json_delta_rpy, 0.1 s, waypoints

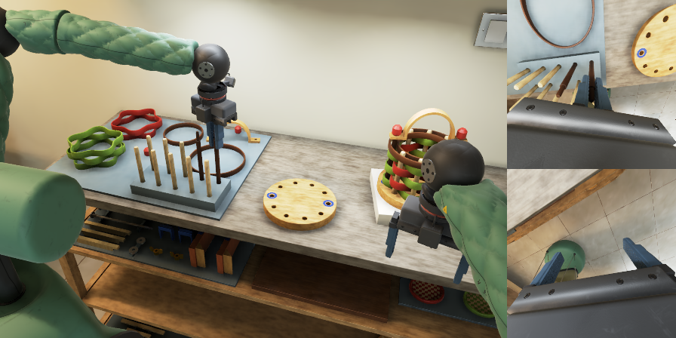R 525 -486 138, 0 0 -100, 0 -100 0, 110. L 639 62 165, 0 1 -100, -13 -99 -1, 11. Camera -93 -517 718, 70 44 -57, 53 -85 -1

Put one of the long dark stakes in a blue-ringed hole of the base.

{"right": {"position": {"x": -1.2, "y": -0.1, "z": 0.6}, "rotation": {"roll": 0.0, "pitch": -0.1, "yaw": 0.0}}, "left": {"position": {"x": 2.7, "y": -12.3, "z": 44.7}, "rotation": {"roll": -0.3, "pitch": 0.2, "yaw": 0.4}, "grip": 0.00}}
